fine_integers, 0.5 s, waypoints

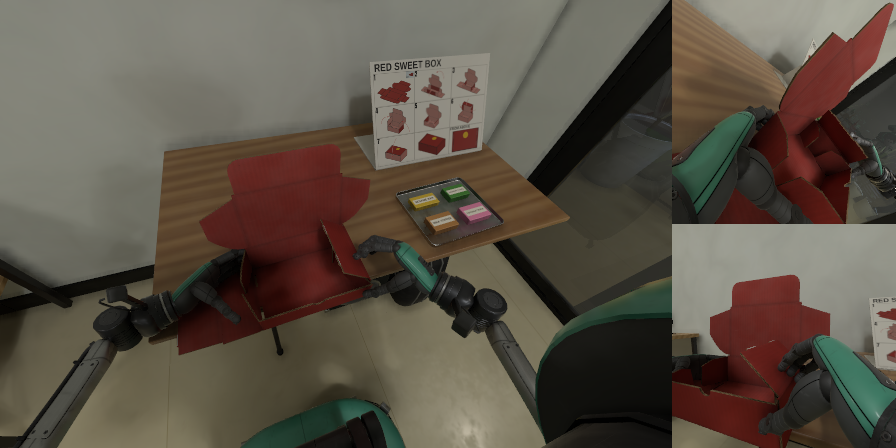R 378 -195 783, 40 76 -52, 80 -2 59, 63, tips 15 -6 124, 21 72 125, 4 72 124, -12 68 122, -27 70 109. L 432 26 749, -36 -93 -11, -93 36 3, 96, tips 15 28 114, 21 -122 114, 4 -123 115, -13 -123 111, -29 -121 88. Base. Head -20 41. Camera 150 -29 1246, 58 -25 -77, -33 -94 6
37809,-19456,78260,-15668,-20843,-14527,6295,1546,-595,12425,2070,7167,12516,369,7233,12368,-1218,6819,12164,-2733,6961,10906,43202,2634,74916,10082,-14351,8697,9600,1493,2838,11356,2115,-12169,11386,373,-12260,11512,-1251,-12274,11134,-2911,-12133,8782,0,0,0,-3412,7223

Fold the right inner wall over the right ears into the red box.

38197,-17450,78522,-14442,-24042,-12054,8919,1495,-426,12457,2072,9816,12499,455,10446,12480,-1235,9801,12133,-2769,9830,10599,42829,2460,74032,9819,-13737,8560,9600,1508,2824,11374,2131,-11604,11670,380,-12197,11465,-1291,-12326,11085,-3174,-12329,8498,-10,-25,2,-3409,7223
